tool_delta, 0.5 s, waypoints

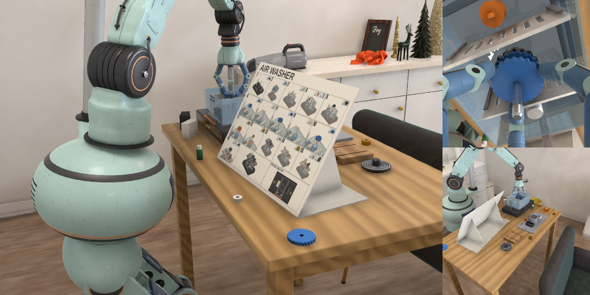R 20 358 1560, 0 100 0, 83 0 -55, 50, tips 0 -32 147, 29 18 146, -29 17 146. Base. Camera 496, -1 34 94, 100 4 0

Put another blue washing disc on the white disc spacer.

R500500500499499500509t500496500i503502500m496502500
